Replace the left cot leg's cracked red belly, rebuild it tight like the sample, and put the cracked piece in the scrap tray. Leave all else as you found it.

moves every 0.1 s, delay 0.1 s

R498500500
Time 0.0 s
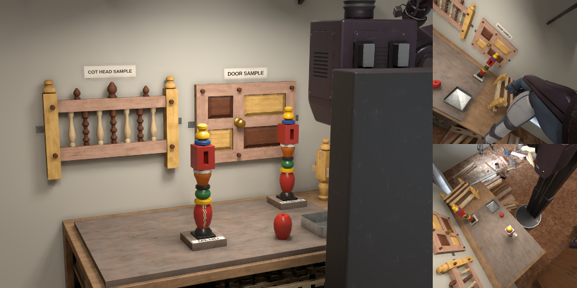C511 R630517650500600500472500596081t513490603i518589604m503590605r489590602l476588586e686488584

B499504502
B496514506
B492529513
B489542519
B486552523
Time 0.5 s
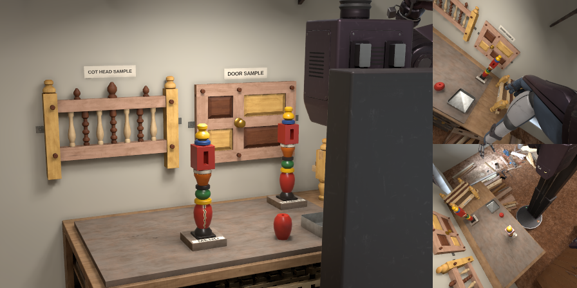C511 R618518647499600500469500595081t513490603i518589604m503590605r489590602l476588586e675488582

B484557525
B483559526
B484556526
B486550523
B489540518
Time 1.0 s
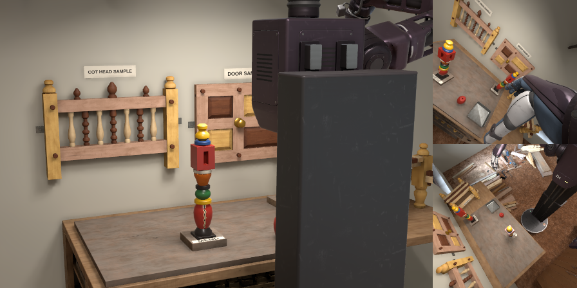C511 R580517632500600500461500592081t513490603i518589604m503590605r489590602l476588586e645489574

B492528512
B496513506
hold
R504501503
hold
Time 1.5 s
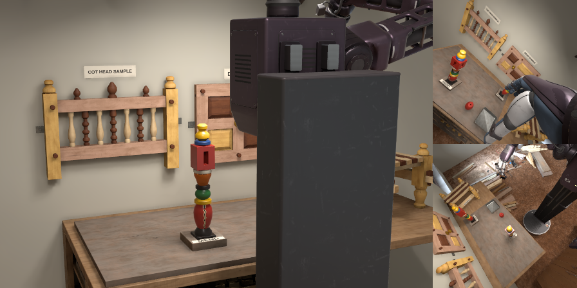C511 R573517628500600500459500591081t513490603i518589604m503590605r489590602l476588586e638489572

hold
hold
hold
hold
hold
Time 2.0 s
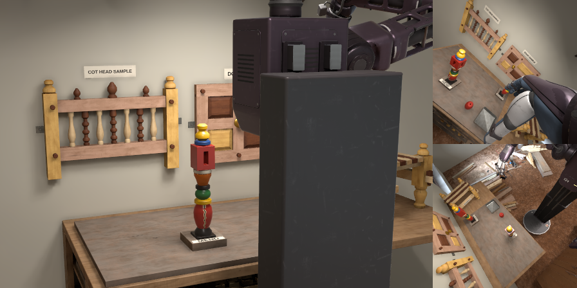C511 R572517628500600500459500591081t513490603i518589604m503590605r489590602l476588586e638488572

hold
R498503500e500504500
R497510499e500511500
R497519499e501520500
R498526500e501527501
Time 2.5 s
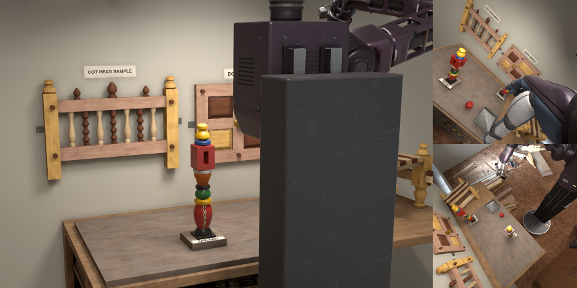C511 R572521628500600500459500591081t513490603i518589604m503590605r489590602l476588586e638492572

R499527500e501528501
R499526500e501526500
R499523499e501524500
R498518499e500521500
R498518500e500521500
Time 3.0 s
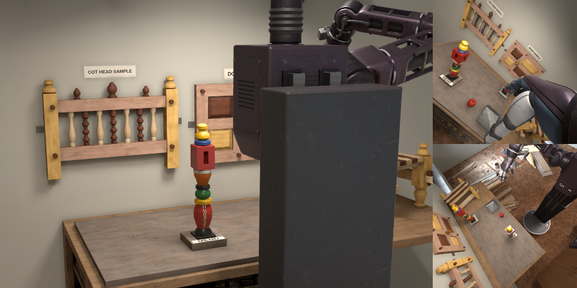C511 R573533628500600500459500591081t513490603i518589604m503590605r489590602l476588586e638504572

R498518500e499520500
R498513500e499516499
hold
hold
hold
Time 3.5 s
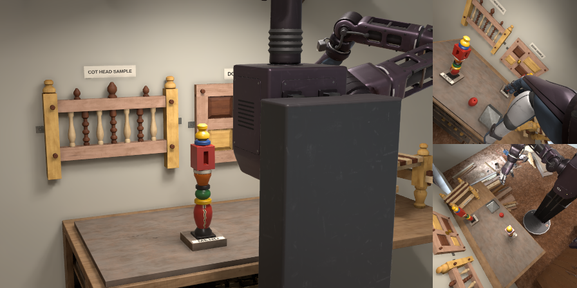C511 R573538628500600500459500591081t513490603i518589604m503590605r489590602l476588586e638510572

hold
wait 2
Rr500499500
Ri501500500r500485501l500495502
Ri502500500m501500500r500459492l503472506
Rm502500500r502448467l506450491
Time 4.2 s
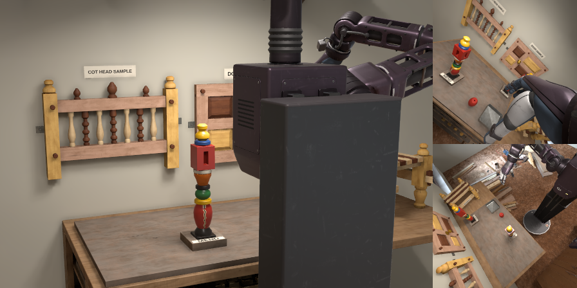C511 R573539628500600500459500591081t513490603i519589604m504590605r489570602l477578590e638510572

Rr502464457l505453466
Rr501487465l502475462
Rr501499484l501497475
Rl501501493
Rr500500498l500501497
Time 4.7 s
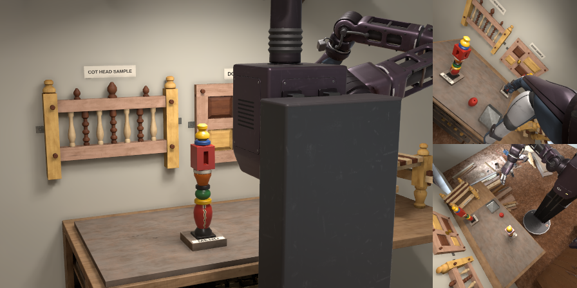C511 R573539628500600500459500591081t513489603i520589604m505590605r492534557l482532552e638510572

R497500500499500501500r500500499l500500498
R494501499498502505500
R488501497495504512500e502508501
R482500496491506519500e502511502
R476498495487508525500e502514504
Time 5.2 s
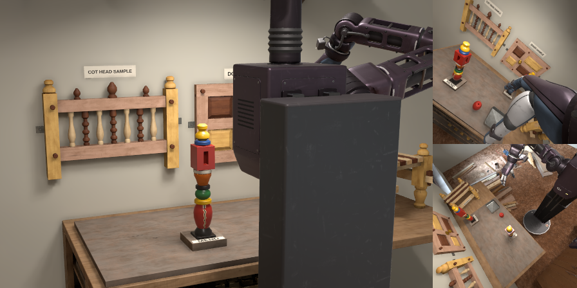C511 R569539627486599494463500593081t513489603i520589604m505590605r492534556l482532550e638512572

R470495495482510532500e502519506
R465489495477512538500e501520507
R462482496471514543500e500522509
R460472498465515547500e499526512
R461463502458516550500e497526516
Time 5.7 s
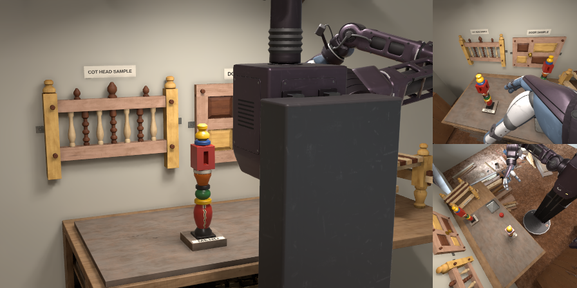C511 R550531624426560468477522595081t513489603i520589604m505590605r492534556l482532550e638523576

R464457508450515552500
R469451515442513553500
R475451524436509553500
R480453533430505551500e483521527
R482460542424501549500e479511528
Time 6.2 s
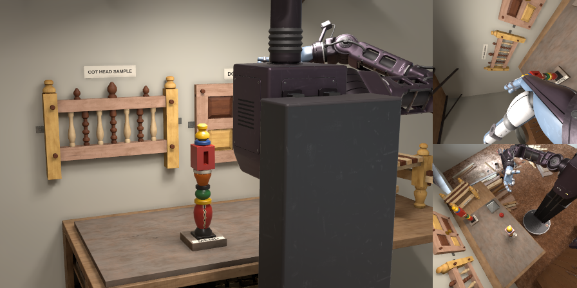C511 R536505633415450483448571549081t513489603i520589604m505590605r492534556l482532550e632536588

R481470548419498546500e476506529
R477485551416494543500e473506530
R470498551413491540500
R462511547413489536500
R454523538415490532500
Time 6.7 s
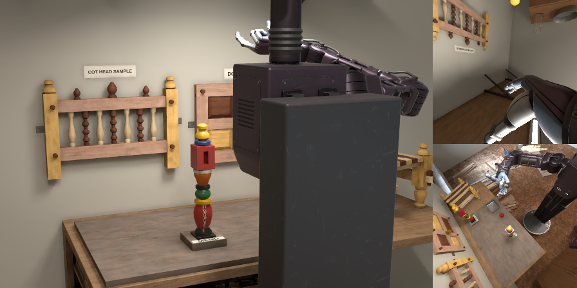C511 R525498661459446573409516461081t513489603i520589604m505590605r492534556l482532550e618537603

R449532528416492528500
R446538516418495524500
R448541505421499519500
R453542495426505515500
R460540488431510511500
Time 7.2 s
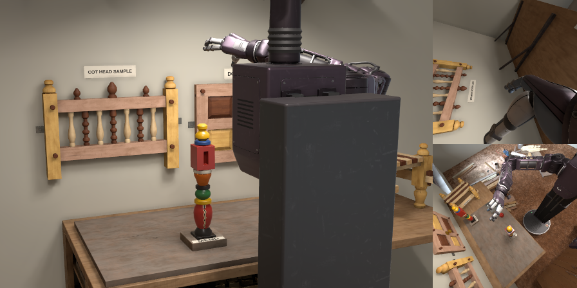C511 R501519669458548577421438495081t513489603i520589604m505590605r492534556l482532550e598531615

R469537483438515507500
R478532481445519504500
R486526480452523501500
R493521481459526500500e487437496
R498516483466526498500e493402484
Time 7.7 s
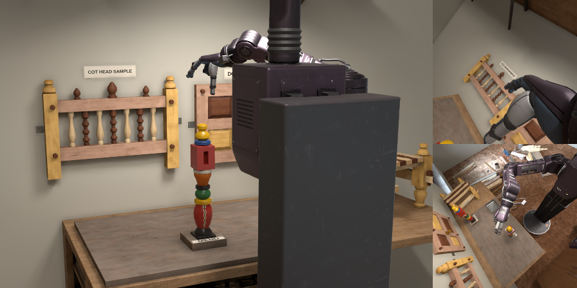C511 R490536659468592522437462568081t513489603i520589604m505590605r492534556l482532550e581526619

R507513487471528498500e493413481
R512511489474528497500e488450484
R509503491481523497500e488473491
R505504492486517497500e489485495
R503503494491512498500e493489496
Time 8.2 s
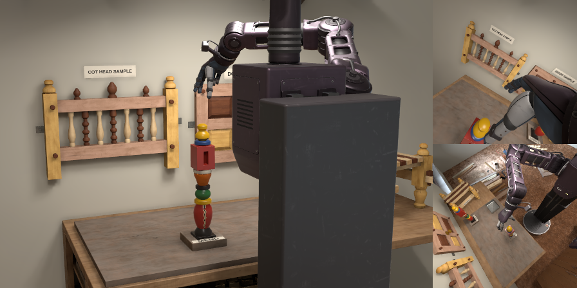C511 R494541653476597497470496595081t513489603i520589604m505590605r492534556l482532550e577500613

R502502495495507499500
hold
hold
hold
hold
hold
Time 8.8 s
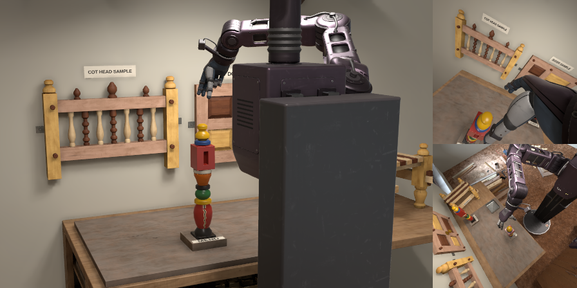C511 R494541652476597494476500597081t513489603i520589604m505590605r492534556l482532550e576498613

R499499498
R498499497
hold
R499499497
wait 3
R499502499500503499500t500510501i500487501m500489500
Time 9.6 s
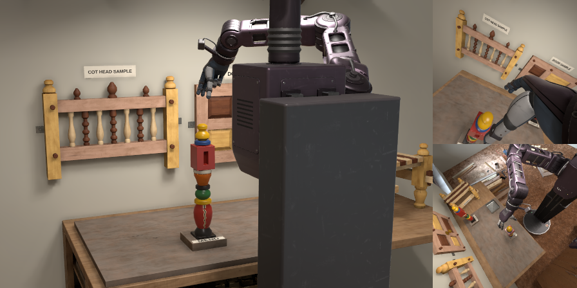C511 R494541652476597494476500597081t513489603i520589604m505590605r492534556l482532550e576498613

R498505499500507498500t500512501i500486501m500488500
R497509498500511496500i500493500m500488500
R497513498500515494500t500505500i500497500m500495500
R497515498499517493500t500504500i500497500
R497516499499518493500t500514500i500491500m500494499r500500498l501501498e473493496
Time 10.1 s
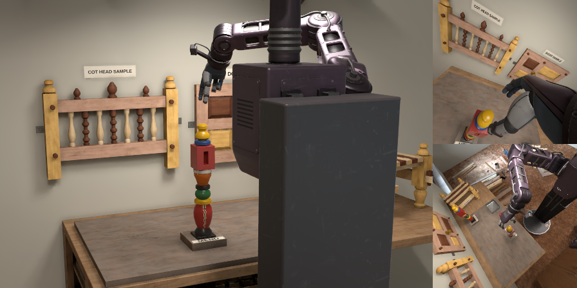C511 R494546652483598497495502600060t513503604i520575605m505576605r492534556l482532550e569497613

R497516499499518494500t500506500i500498500m500497500r500500499l501500500e470489493
R497516499500518494500t500498500i500502500m500501500r500500501e469489491
R498516499500518493500m500502500r500500501l500500501e467493491
R498516499500518493500e467500493
R497515499499517494500e470505495
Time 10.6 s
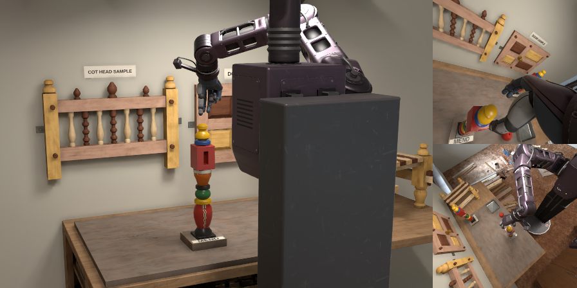C511 R493555652493600500526502597057t513505605i520574605m505574605r492534555l482533550e553494609

R497515499499516494500e471506495
R498511499500513495500e475504494
R498507498500509497500e482502495
R499503498
hold
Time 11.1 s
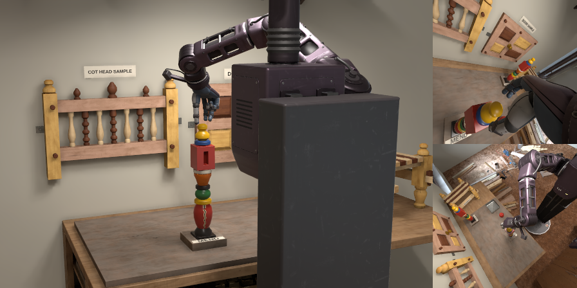C511 R492560653499600500544500590057t513505605i520574605m505574605r492534555l482533550e543496607

hold
hold
hold
R500504498500503499500t500504500i500499500m500498500
R500510499500506499500t500511500i500495500m500495500r500500498l500500499
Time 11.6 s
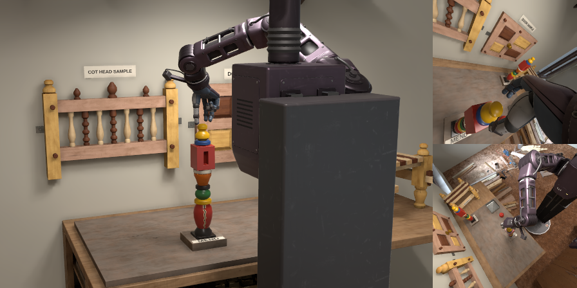C511 R493560653500600500545500589056t513505605i520574605m505574605r492534555l482533550e543496607

R500517499500507500500t500505500i500498500m500498500r499500500
R499520499501507500500t500501500i500497500m500498500r500500501l500500501
R500521499501505500500t500497500r500500501l500500501
R500518499t500498500
R500511498
